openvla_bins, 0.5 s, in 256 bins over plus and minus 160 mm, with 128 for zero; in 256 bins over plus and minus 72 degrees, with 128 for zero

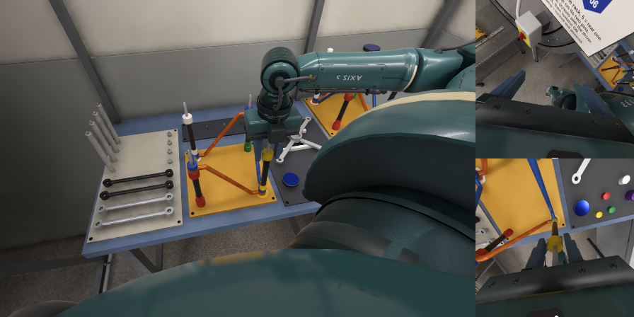R 71 -10 535, 0 67 74, 98 -14 12, 36. L -292 198 -132, -35 26 90, 68 -60 43, 110. Base. Head -42 48. Camera 559, 0 -67 -74

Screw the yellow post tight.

128 128 128 128 63 55 82 128 128 128 128 128 128 255 128 128 128 128 128
